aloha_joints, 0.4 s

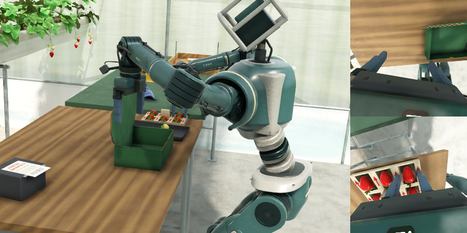R joints 103 56 -114 96 -84 76 110, 478 -307 28, 0 0 -100, -95 -32 0, 44. L joints 15 107 8 122 116 -100 33, 302 379 216, 0 0 -100, 0 -100 0, 110. Torso joints 315. Base. Camera -493 1601 643, 44 -85 -28, -88 -48 5
[0.260, 1.862, 0.132, 2.128, 2.028, -1.745, 0.579, 1.00, 1.801, 0.969, -1.992, 1.684, -1.461, 1.326, 1.915, 0.40, 0.315, 0.000, 0.000, 0.000]

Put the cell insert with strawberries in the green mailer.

[0.261, 1.861, 0.132, 2.128, 2.028, -1.745, 0.579, 1.00, 1.848, 0.970, -1.957, 1.683, -1.428, 1.399, 1.810, 0.40, 0.315, 0.000, 0.000, 0.000]
